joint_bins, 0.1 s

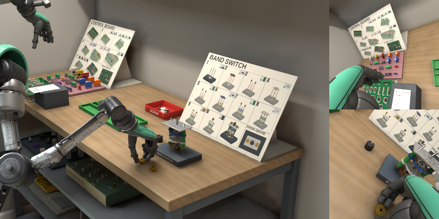R joints -25 17 79 123 54 -87 -12, 180 -609 862, 0 0 -100, 83 -55 0, 21, tips 15 29 125, 24 65 125, 6 65 125, -10 40 66, -21 39 60. L joints 121 13 -81 90 -105 95 -105, 506 -67 1127, 0 0 -100, -100 0 0, 96, tips 15 12 123, 21 -106 124, 4 -106 125, -13 -107 122, -28 -104 102. Torso joints 210. Base. Camera -1091 -1107 1525, 89 30 -34, 32 -95 1

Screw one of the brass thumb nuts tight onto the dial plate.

128 128 128 128 128 128 128 36 128 128 128 128 128 128 128 128 128 128 128 128 128 128 128 128 128 128 128 128 128 128 255 128 128 128 128 128 128 128 128 128 128 128 128 128 128 128 128 128 128 128
